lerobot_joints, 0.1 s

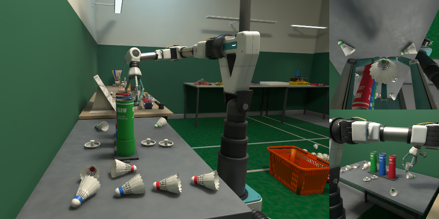R joints 92 78 -97 95 -73 77 45, 483 -351 170, 1 32 -95, -86 49 16, 23, tips 0 -19 199, 15 9 198, -15 9 199. Torso joints 318. Base. Camera 699 935 374, -29 -94 -20, -96 29 2
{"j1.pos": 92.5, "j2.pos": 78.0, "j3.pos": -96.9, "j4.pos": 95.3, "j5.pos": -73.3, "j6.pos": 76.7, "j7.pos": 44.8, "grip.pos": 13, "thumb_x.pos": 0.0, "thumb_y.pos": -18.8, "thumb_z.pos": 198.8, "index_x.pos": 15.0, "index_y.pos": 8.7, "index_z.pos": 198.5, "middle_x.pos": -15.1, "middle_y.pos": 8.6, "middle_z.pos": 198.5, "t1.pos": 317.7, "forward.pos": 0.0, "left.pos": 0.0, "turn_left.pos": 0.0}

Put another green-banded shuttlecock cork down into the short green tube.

{"j1.pos": 100.3, "j2.pos": 70.9, "j3.pos": -97.4, "j4.pos": 98.9, "j5.pos": -75.6, "j6.pos": 81.7, "j7.pos": 57.6, "grip.pos": 5, "thumb_x.pos": 0.0, "thumb_y.pos": -15.9, "thumb_z.pos": 198.4, "index_x.pos": 12.7, "index_y.pos": 7.9, "index_z.pos": 198.3, "middle_x.pos": -12.2, "middle_y.pos": 7.1, "middle_z.pos": 197.4, "t1.pos": 317.2, "forward.pos": 0.0, "left.pos": -0.2, "turn_left.pos": 0.0}
